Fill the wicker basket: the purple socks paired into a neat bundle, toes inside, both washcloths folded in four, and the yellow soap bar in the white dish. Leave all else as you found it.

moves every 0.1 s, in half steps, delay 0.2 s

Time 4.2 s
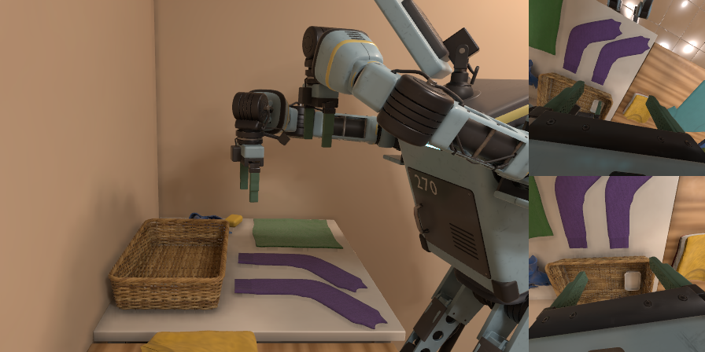C513 R492572511500600500523500403110e527532579 L531535494500600500524500403110e563511433

hold
hold
hold
hold
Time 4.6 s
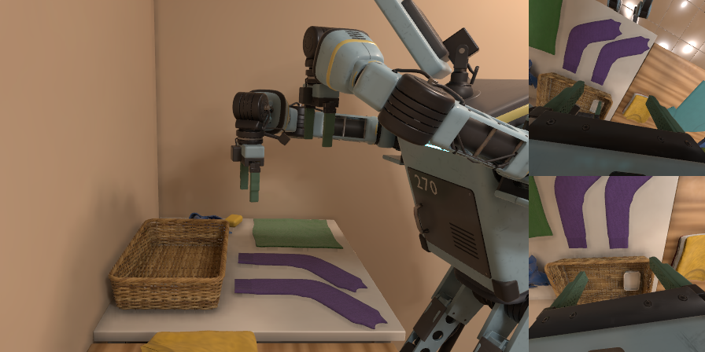C513 R492572512500600500523500403110e527532578 L531535495500600500525500403110e563511432

hold
hold
hold
hold
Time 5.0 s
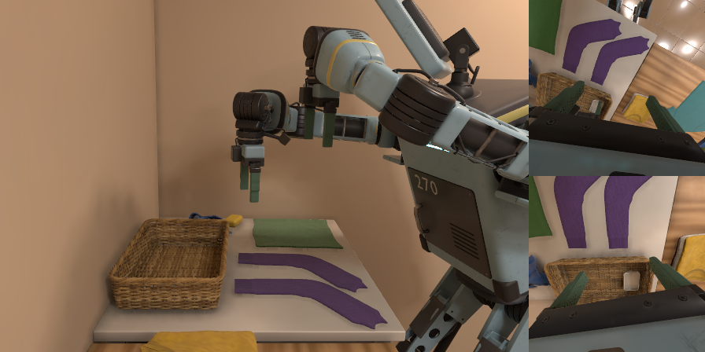C513 R492572511500600500523500403110e527532578 L531535494500600500525500403110e563511432

R503520518500504500492 L512534512500516500492e503496492
R505538537500506500485 L523570523500530500485e505494487
R506546545500506500500 L525584528500536500500e506490489
R506542543500508500492 L525580528500536500492e500504496
R507546543500508500500 L526582526500536500500
